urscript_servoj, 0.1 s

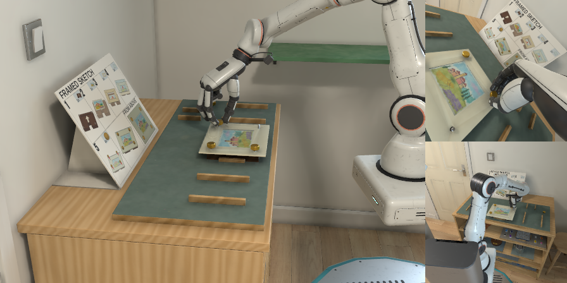R joints 35 13 107 30 50 -92, 586 -226 75, 1 0 -100, 96 27 1, 15, tips 21 48 176, 33 84 177, 8 85 177, -15 61 79, -32 60 72. Torso joints 380. Base. Camera 709 1332 664, -6 -92 -39, -100 7 -1
servoj([0.6142, 0.2222, 1.8723, 0.5272, 0.8775, -1.6088])
rq_move(227)
set_thumb([0.021, 0.048, 0.176])
set_index([0.033, 0.084, 0.177])
set_middle([0.008, 0.085, 0.177])
set_ring([-0.015, 0.061, 0.079])
set_little([-0.032, 0.060, 0.072])
set_torso([0.380])
set_base([0.000, 0.000, 0.0000])

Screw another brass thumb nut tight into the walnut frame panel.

servoj([0.6120, 0.2235, 1.8721, 0.5281, 0.8745, -1.6115])
rq_move(255)
set_thumb([0.021, 0.057, 0.174])
set_index([0.032, 0.080, 0.176])
set_middle([0.008, 0.080, 0.175])
set_little([-0.031, 0.060, 0.072])
set_base([0.000, 0.000, 0.0001])
